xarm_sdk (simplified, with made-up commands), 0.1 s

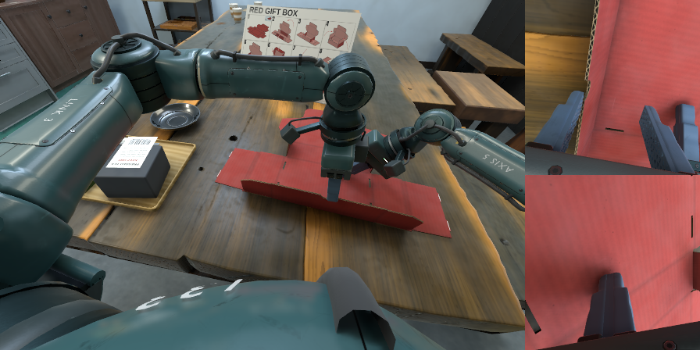R 543 -55 16, 2 61 -79, -4 79 61, 0. L 427 -22 85, 4 -15 -99, 100 1 4, 57. Base. Head 18 47. Camera 100 26 419, 65 21 -72, 31 -95 0
right.set_servo_cartesian([543.4, -54.7, 15.6, 142.7, 2.5, -178.9])
right.set_gripper_position(0)
left.set_servo_cartesian([427.0, -22.3, 84.5, 177.6, 8.7, 90.2])
left.set_gripper_position(439)
base.move(0.0, 0.0, 0.0)
head.move(18.3, 46.7)

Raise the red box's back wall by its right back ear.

right.set_servo_cartesian([538.6, -56.8, -3.6, 144.1, 0.4, -178.5])
left.set_servo_cartesian([463.1, -20.0, 62.7, 173.6, 22.6, 91.1])
left.set_gripper_position(331)
base.move(0.1, -0.1, 0.0)
